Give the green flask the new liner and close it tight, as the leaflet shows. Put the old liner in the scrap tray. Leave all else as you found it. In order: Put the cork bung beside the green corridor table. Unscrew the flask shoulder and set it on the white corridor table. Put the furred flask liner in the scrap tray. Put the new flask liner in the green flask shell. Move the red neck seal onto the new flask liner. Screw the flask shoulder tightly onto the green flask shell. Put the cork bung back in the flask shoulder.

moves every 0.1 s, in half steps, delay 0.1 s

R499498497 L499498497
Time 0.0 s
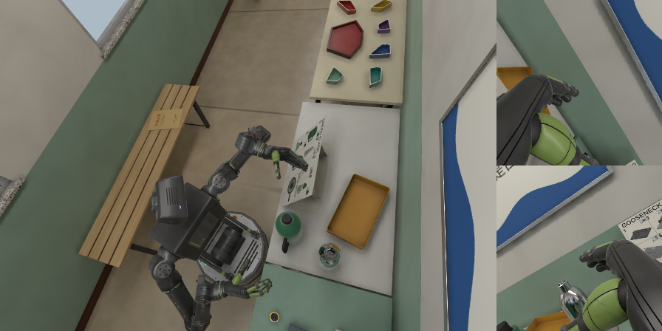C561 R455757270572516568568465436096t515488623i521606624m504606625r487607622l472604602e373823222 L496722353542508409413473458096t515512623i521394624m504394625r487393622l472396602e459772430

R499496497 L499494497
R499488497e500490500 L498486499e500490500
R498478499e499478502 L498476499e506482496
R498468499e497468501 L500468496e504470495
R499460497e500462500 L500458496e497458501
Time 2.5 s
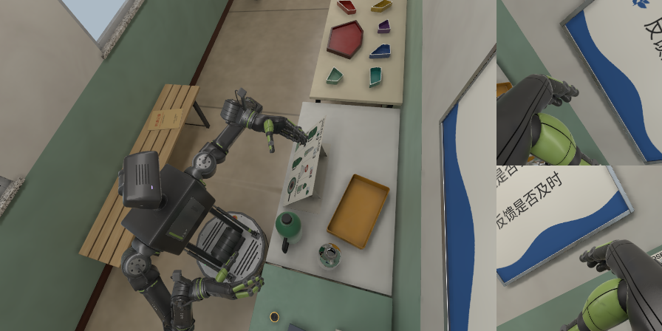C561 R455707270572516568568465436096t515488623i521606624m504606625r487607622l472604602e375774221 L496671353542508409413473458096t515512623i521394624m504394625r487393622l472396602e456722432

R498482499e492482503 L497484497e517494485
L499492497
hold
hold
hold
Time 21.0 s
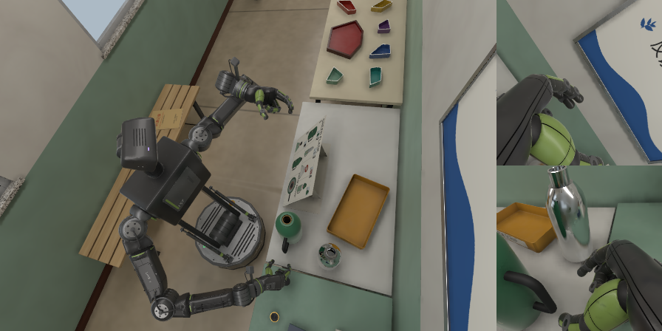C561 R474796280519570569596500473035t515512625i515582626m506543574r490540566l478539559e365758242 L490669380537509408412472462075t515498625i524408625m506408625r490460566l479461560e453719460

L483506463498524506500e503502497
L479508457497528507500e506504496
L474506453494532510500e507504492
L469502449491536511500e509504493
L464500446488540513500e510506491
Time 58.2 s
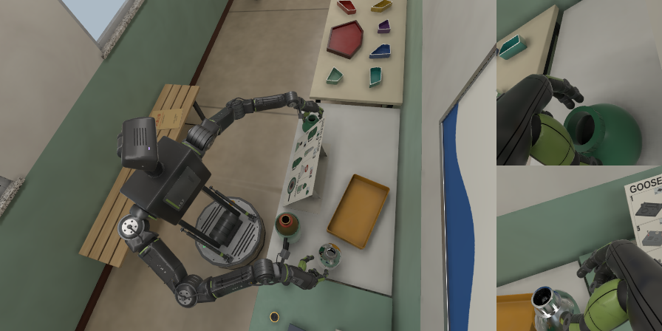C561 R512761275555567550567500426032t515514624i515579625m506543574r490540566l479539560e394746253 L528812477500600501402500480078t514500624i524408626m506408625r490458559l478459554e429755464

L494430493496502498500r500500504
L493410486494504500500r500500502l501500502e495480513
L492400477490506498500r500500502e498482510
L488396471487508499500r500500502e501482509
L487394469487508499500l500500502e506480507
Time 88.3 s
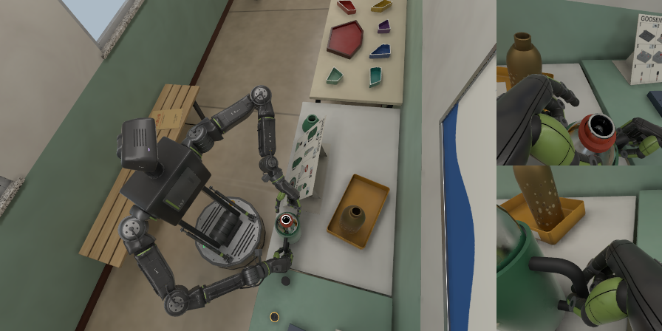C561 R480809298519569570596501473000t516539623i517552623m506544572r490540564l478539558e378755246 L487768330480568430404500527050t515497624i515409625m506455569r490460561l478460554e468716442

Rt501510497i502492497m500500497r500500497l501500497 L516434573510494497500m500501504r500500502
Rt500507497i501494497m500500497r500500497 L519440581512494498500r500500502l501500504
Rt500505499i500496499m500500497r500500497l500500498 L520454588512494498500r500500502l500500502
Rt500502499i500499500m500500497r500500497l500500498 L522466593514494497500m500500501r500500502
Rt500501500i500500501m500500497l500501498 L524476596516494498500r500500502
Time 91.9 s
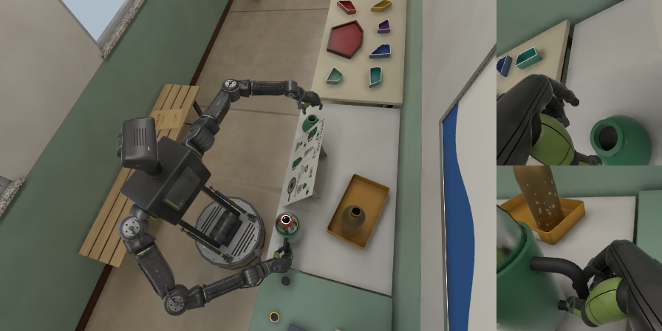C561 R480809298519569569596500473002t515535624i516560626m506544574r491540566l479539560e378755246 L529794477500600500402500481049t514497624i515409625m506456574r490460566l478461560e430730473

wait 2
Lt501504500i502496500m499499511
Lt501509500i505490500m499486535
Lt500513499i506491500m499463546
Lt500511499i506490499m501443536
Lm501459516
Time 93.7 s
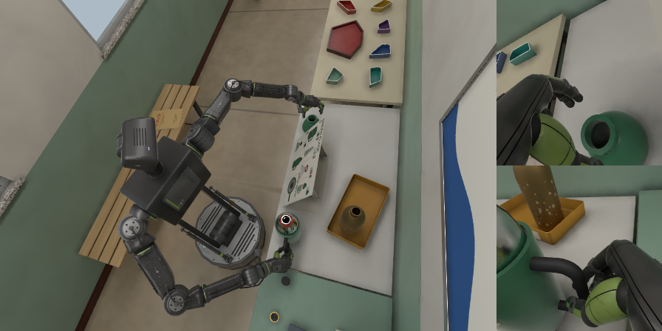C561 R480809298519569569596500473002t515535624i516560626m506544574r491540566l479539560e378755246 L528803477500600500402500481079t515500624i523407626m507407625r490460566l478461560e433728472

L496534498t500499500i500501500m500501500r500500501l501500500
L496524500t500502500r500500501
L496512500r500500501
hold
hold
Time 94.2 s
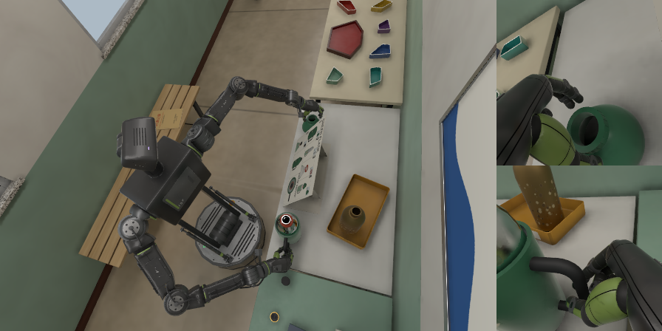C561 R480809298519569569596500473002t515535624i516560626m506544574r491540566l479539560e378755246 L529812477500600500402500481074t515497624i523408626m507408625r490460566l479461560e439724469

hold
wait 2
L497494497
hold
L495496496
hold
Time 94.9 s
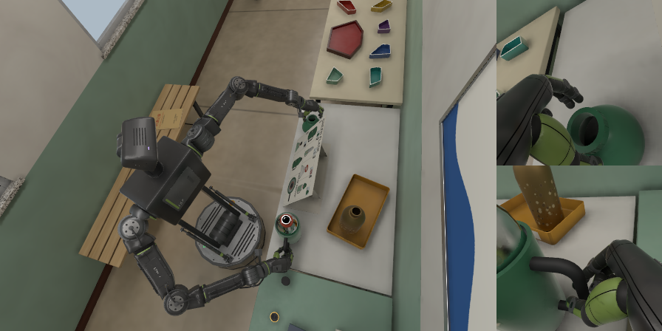C561 R480809298519569569596500473002t515535624i516560626m506544574r491540566l479539560e378755246 L529812477500600500402500481075t515498624i523408626m507408625r490460566l479461560e439724469

L496496498
Lt500495500i500504500m500505500
hold
Lt500495500i500504500m500505500
Lt500495500i500504500m500505500
Li500504500m500505500
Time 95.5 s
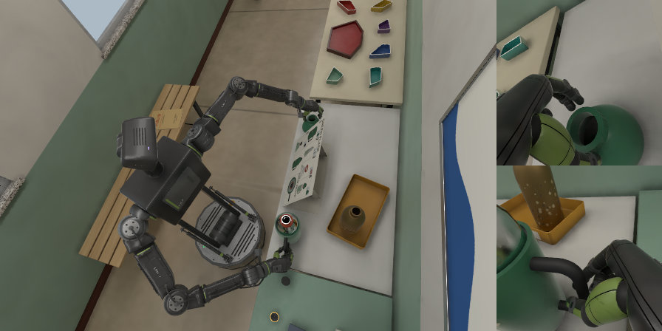C561 R480809298519569569596500473002t515535624i516560626m506544574r491540566l479539560e378755246 L528812477500600500402500481066t515493624i523412626m506413625r490460566l479461560e439724469

Lt500496500i500504500m500505500
Lt500496500i500504500m500505500
Lt500496500i500504500m500505500
Lt500501500i500505500m500505500
Li500505500m500499500
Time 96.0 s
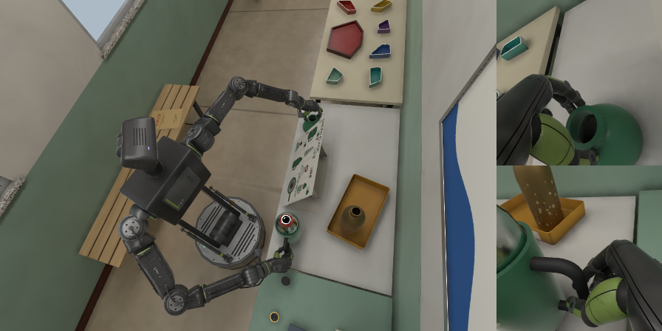C561 R480809298519569569596500473002t515535624i516560626m506544574r491540566l479539560e378755246 L528812477500600500402500481054t515489624i523419626m506421625r490460566l479461560e439724469

Lt500499500i501500500m500501500
Lt500490500i500501500m500503500r500500499l500500499
Lt501483498i500504499m500507498r500500497l500500498
Lt501481498i499508499m500509498l500500497
Lr500500497
Lt501482498i499510499m499511498r500500497l501499497
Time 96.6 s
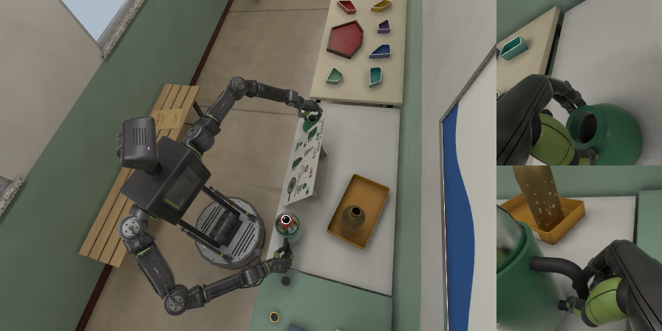C561 R480809298519569569596500473002t515535624i516560626m506544574r491540566l479539560e378755246 L528812477500600500402500481051t515487624i524420625m507421625r490460563l479461557e439724469

Lr500500497
Lt501482497r500500497l501499498
Lm500510498r500499497l500500498
L496494498
L496476498r500499498l500500498
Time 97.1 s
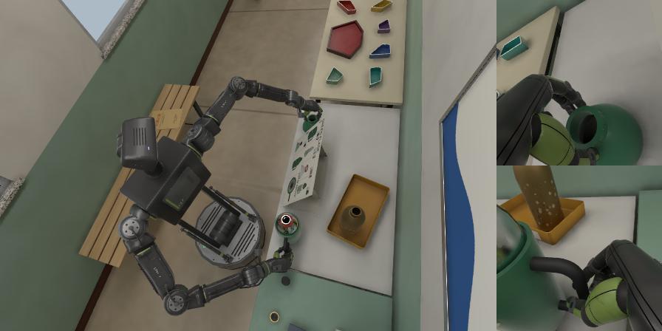C561 R480809298519569569596500473002t515535624i516560626m506544574r491540566l479539560e378755246 L528812477500600500402500481051t516487624i524421625m506422625r490459559l479460553e439724469

L496456498500498500500e478496511
L496436498500496500500e473490513
L496420498500496500500r499499498l500499499e475492514
L496406498500492500500e473498513
L496396498500490500500e472502510
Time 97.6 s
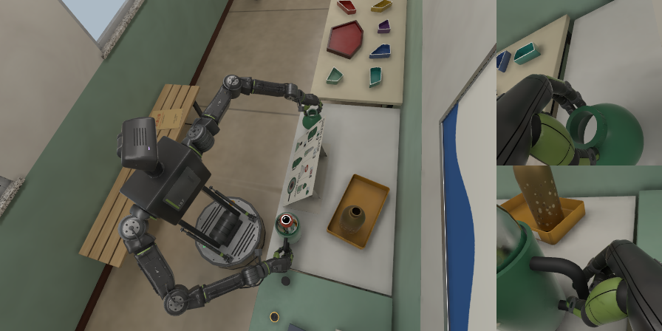C561 R480809298519569569596500473002t515535624i516560626m506544574r491540566l479539560e378755246 L528797477500600500402500478051t516487624i524421625m506422625r490458557l479459551e433724472

L498390499500488500500
L498390499500488500500
L496394498499488502500
L497392497499488502500
L496392490500488500500
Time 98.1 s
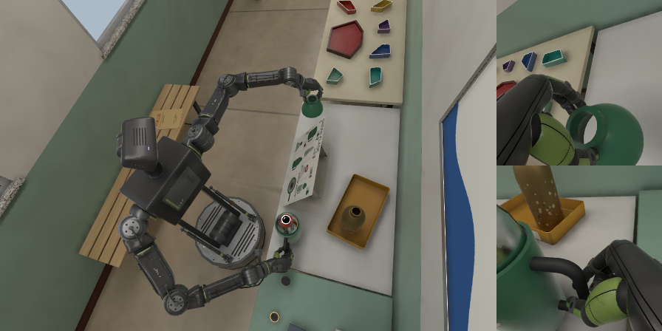C561 R480809298519569569596500473002t515535624i516560626m506544574r491540566l479539560e378755246 L528768477500600500406500466051t516487624i524421625m506422625r490458556l478459551e428723474

L493394480500488500500e518498492
L486400464500486500500e525498491
R498498499 L483410446499484502500
L480428427499484502500
L475444412500484500500
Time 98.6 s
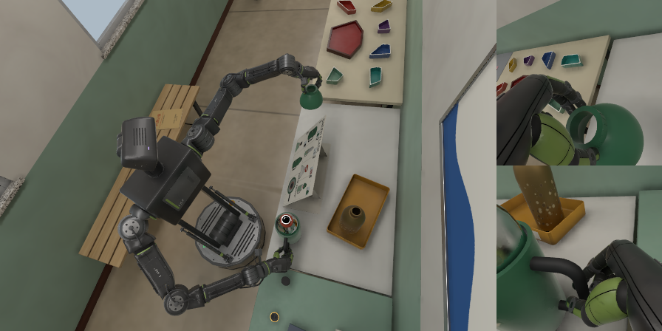C561 R480809298519569569596500473002t515535624i516560626m506544574r491540566l479539560e378755246 L526742468500600500411500454051t516487624i524421625m506422625r490458556l478459551e433722472

L471464402502486501500
L470480397501488503500
L469492395499488502500
L469498395499488502500
L469500395499488502500
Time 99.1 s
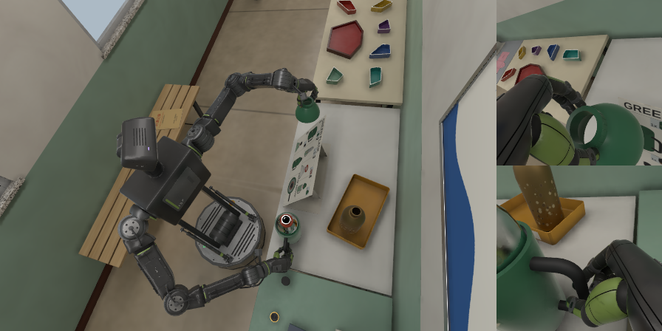C561 R480809298519569569596500473002t515535624i516560626m506544574r491540566l479539560e378755246 L518735441500600501418501442051t516487624i524421625m506422625r490458556l478459551e440719469

L470500397499490502500
L477498419499492502500
L483498446499494502500
L485498457497496501500
L486500460499496502500
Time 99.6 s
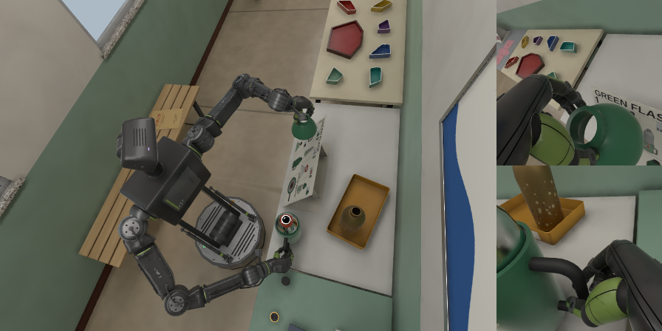C561 R480809298519569570596500473002t515535624i516560626m506544574r491540566l479539560e378755246 L512735420500600500424500436051t516487624i524421625m506422625r490458556l478459551e450715462

Re502500501 L485498457500496500500e520478482
L483498441500496500500e520458478
L477494424498492499500e527438466
L472496415500490500500e534436453
L469498407499488502500t500481498m501510498r500499500l500499500e540438439
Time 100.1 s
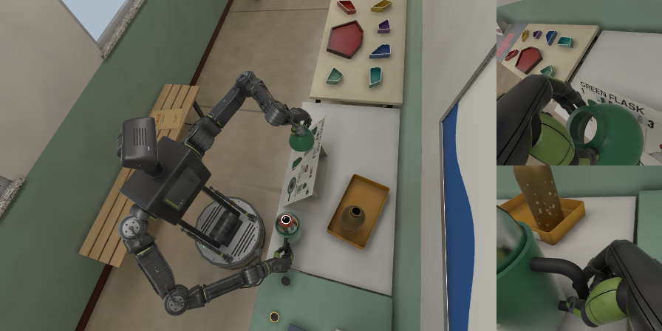C561 R480809298519569569596500473002t515535624i516560626m506544574r491540566l479539560e378755246 L508735405500600500427500431051t516487624i524421625m506422625r490458556l478459551e456707456

L467502400499488502500e541434426
L468502398500488500500e536430417
L469502397500488500500e530426404
L469502397499488502500e521428401
L468504398497488501500e518442397
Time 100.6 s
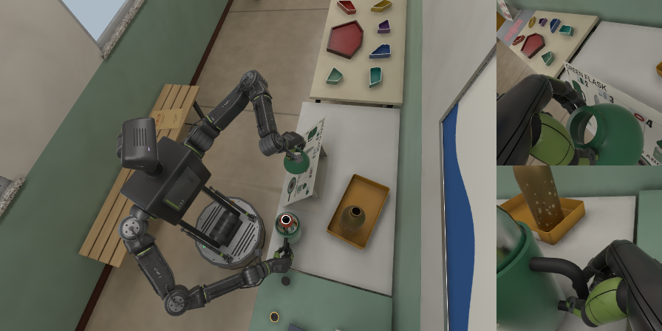C561 R480809298519569569596500473002t515535624i516560626m506544574r491540566l479539560e378755246 L500737378500600501436500424051t515487625i524421625m507422626r490457556l478458551e466688435

L468506398498488499500e513454393
L470506399500488500500e505458387
L470508399499488502500e503472387
L468508398499490502500e501488390
L468510398500490500500e490486386
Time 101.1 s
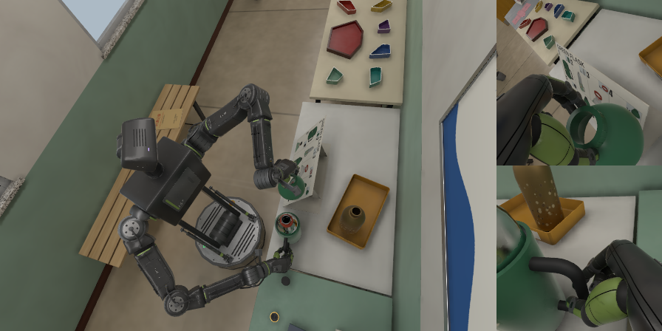C561 R480809298519569569596500473002t515535624i516560626m506544574r491540566l479539560e378755246 L492739350499600500445500416051t515487625i524421625m507422626r490457556l478458551e468676405

L469510401498488499500e481488388
L470508404498488499500t502481497i498509499m499510497
L473514413500490500500
L480526438498492499500
L489540463
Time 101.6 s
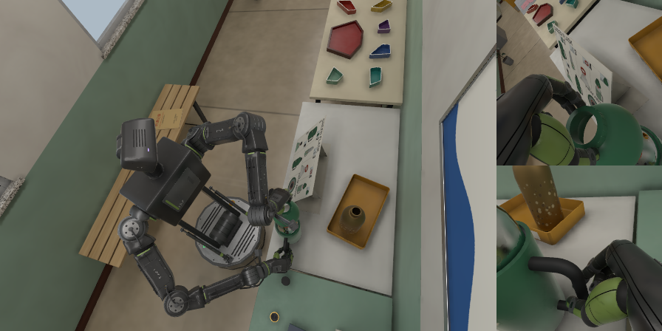C561 R480809297519569570596500473002t515535624i516560626m506544574r491540566l479539560e378755246 L484743324500600501454501411051t516487625i523421625m506422625r490457556l478458551e464675376

L495548487
L497552501
L500554504500500500500
L501552503
L497544501
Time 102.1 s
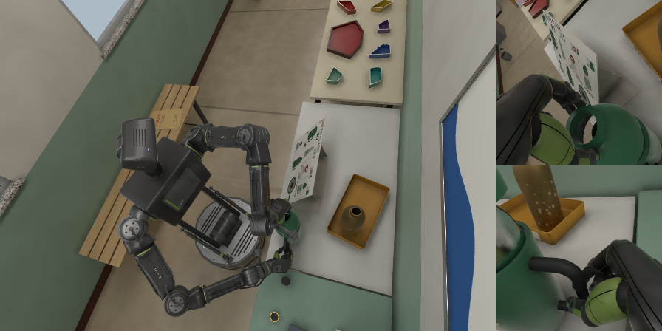C561 R480809298519569570596500473002t515535624i516560626m506544574r491540566l479539560e378755246 L483758321500600500455500411051t516487625i523421625m506422625r490457556l478458551e466683369

L497530501
L499514502
hold
hold
hold
hold
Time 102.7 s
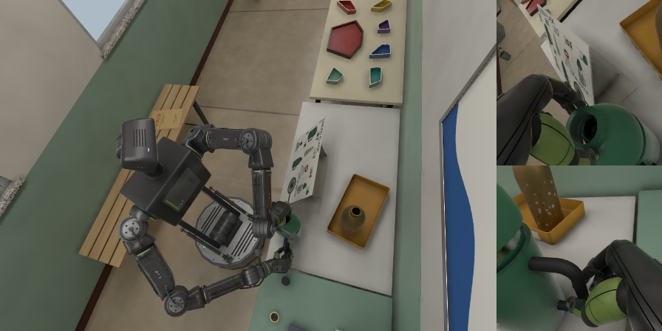C561 R480809297519569570596500473002t515535624i516560626m506544574r491540566l479539560e378754246 L483764321500600500455500411051t516487625i523421625m506422625r490457556l478458551e467687368

L498498504
L500498504
L500498504
hold
Lt500481497i499508499
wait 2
L499498502501500498500
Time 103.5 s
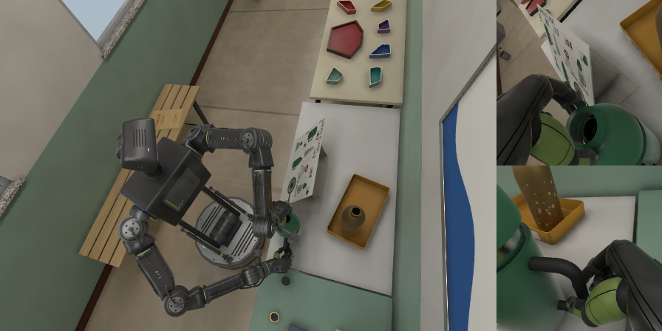C561 R480809297519569570596500473002t515535624i516560626m506544574r491540566l479539560e378755246 L484764321500600500455500411051t515487625i523421625m506422625r490457556l478458551e467687369

hold
L497502501
L497506501
L498510504
L498510504
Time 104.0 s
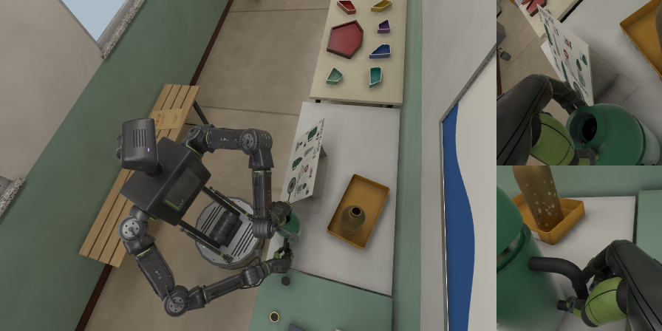C561 R480809297519569570596500473002t515535624i516560626m506544574r491540566l479539560e378755246 L484765321501600501455501411051t515487624i523421625m506422625r490457556l478458551e467687368

L497506501
L497504501
L497506501
L499506502
L499506502
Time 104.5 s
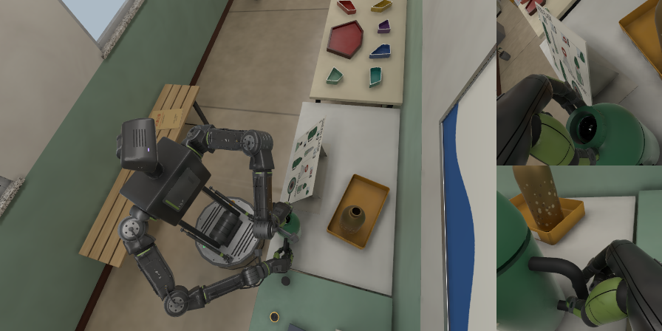C561 R480809297519569570596500473002t515535624i516560626m506544574r491540566l479539560e378755246 L483768321501600501455501411051t515487624i523421625m506422625r490457556l478458551e468689368

hold
L497504503
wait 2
Lt500477497i499510499m500511498
L498504504499502502500t501468493i499515498m500515496
L498504504499516502500t501467493m500516496
L498504504499534502500t501466492i499516498
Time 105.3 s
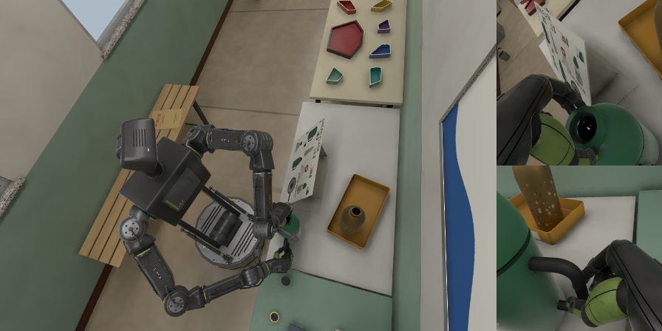C561 R480809297519569570596500473002t515535624i516560626m506544574r491540566l479539560e378755246 L484768321501600500454501411050t515487624i523422625m506422625r490457556l478458551e468689368

L498504504499566502500e515502536
L497504503500594500500
L497504503500608500500
L497504503500610500500
L497504503500610500500e516494588
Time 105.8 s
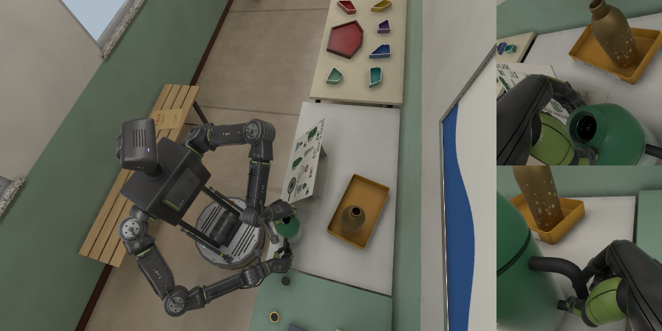C561 R480809298519569570596500473002t515535624i516560626m506544574r491540566l479539560e378755246 L484768321500600500409500458050t515487624i524422626m507422625r490457556l478458551e471687379

L495504502500610500500
L495504502499612502500e511512601
L495504502499608502500t503467492i498517497m500518495
L493504501500598500500e503516579
L493504501500590500500
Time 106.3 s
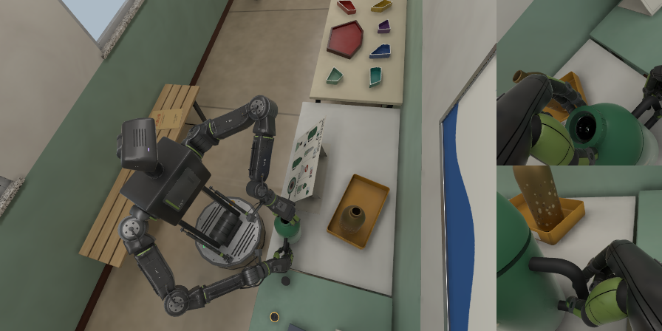C561 R480809298519569570596500473002t515535624i516560626m506544574r491540566l479539560e378755246 L484768321500600500417500555050t514486624i524421626m507422625r490457556l478458551e474688404

L493504501500580500500
L495504502499568502500e497504523
L495504502499560502500
L496504500500556500500e512546518
L497504501500558500500e521580524
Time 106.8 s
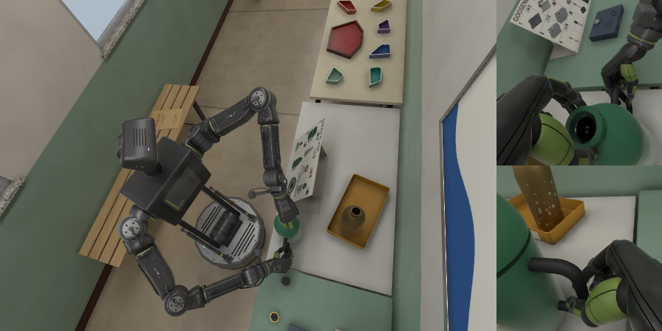C561 R480809298519569570596500473002t515535624i516560626m506544574r491540566l479539560e378755246 L483768321500600500472500596050t515486624i524422626m507422625r490457556l478458551e474689414

L497504503500564500500e521592517
L497504503500568500500e519586497
L495504502500574500500e516584481
L495504502500586500500
L495504502500600500500
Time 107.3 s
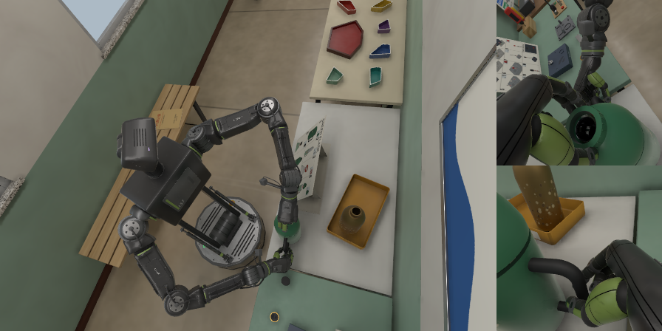C561 R480809298519569569596500473002t515534624i516560626m506544574r491540566l479539560e378755246 L483769321501600500531500595050t515486624i524422626m507422625r490457556l478458551e479710416

L495504502502608501500t504467492
L495506502502610501500
L495506502500610500500e500508390
L495504502501604498500e491490395
Rt500500501 L495502502503580499500
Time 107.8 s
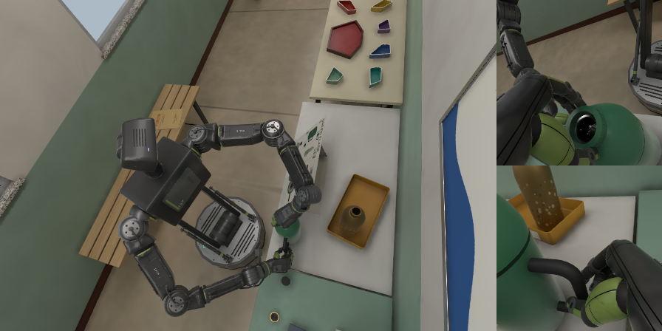C561 R480809298519569570596500473002t515534624i516560626m506544574r491540566l479539560e378754246 L483769321500600499596500527050t515487624i524422626m507422625r490457556l478458551e480718393

L495500502502550501500
Rt501501500 L497500503500524500500
hold
hold
hold
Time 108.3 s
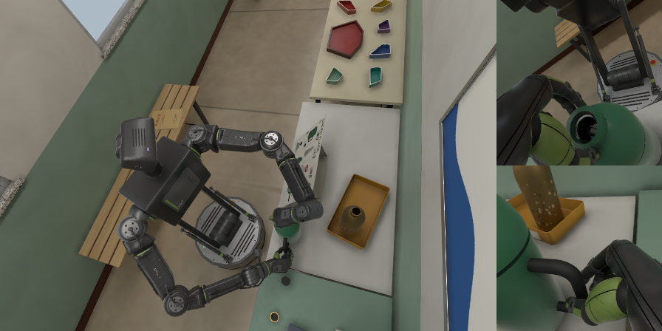C561 R480809298519569570596500473003t515534625i516560626m506544574r491540566l479539560e378754246 L483769320500600499599500486050t517487625i524422626m507423625r490457556l478458551e479716382

Rt500501500
hold
R498496504
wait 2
Lt502468492i498515497m499516495
Rt499501499 Lt500484498i499507499m500508498
Lt500501500i500499500m501500500
Lt500502500i500498500m500498500
Lt500504500i500496500m500496500
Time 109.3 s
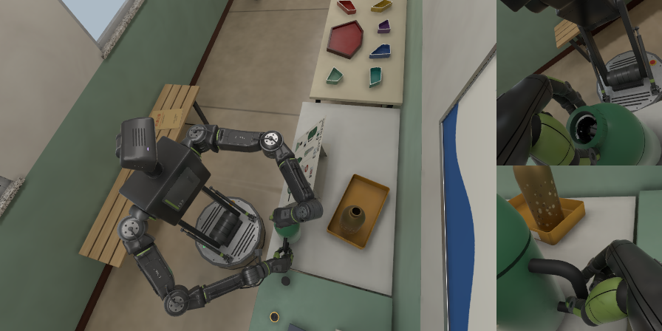C561 R480809298519569570596500473002t515535624i516560626m506544574r491540566l479539560e378754246 L483769320500600499599500486052t516488624i524421625m507422625r490457556l478458551e479716382

Lt500509500i500489500m500488500r500501502l500501502
Lt499511500i500488500m500487500r501503504
Lt499507500i500492500r500502506l501502505
Lt499501500m499497500r500501504l500501504
L497496501500490500500l500500503
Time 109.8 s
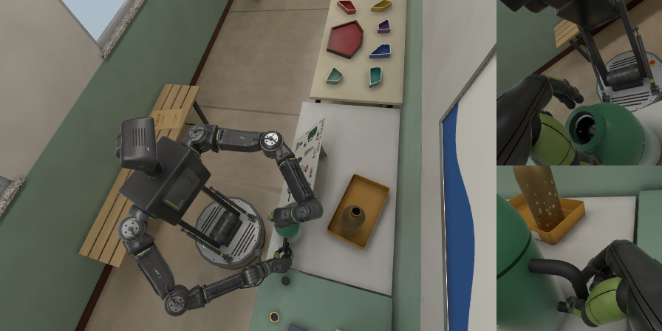C561 R480809298519569570596500473002t515535624i516560626m506544574r491540566l479539560e378754246 L483769321500600499599500486077t516500625i524408626m507408625r490460560l478460554e479716382

L497496501500474500500r500500502l500500502
L497498501500446500500r500500502e506498543
Rt500500501 L498498504500414500500r500500502l501500502
L498496504500396500500r500500502e507498600
L499494502499392502500r500500502l501500501
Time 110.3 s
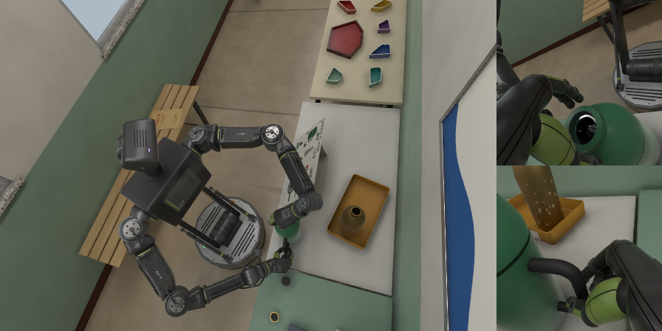C561 R480809298519569570596501473002t515534624i516560626m506544574r491540566l479539560e378755246 L483769321501600501597499526076t515498625i524408626m506408625r490460564l478460558e480717392

L499498502499392502500l500501501e493484597
Rt501501499 L499498502497394501500
L498494499498404499500e485454563
L496496498498420499500
L498496499498430499500
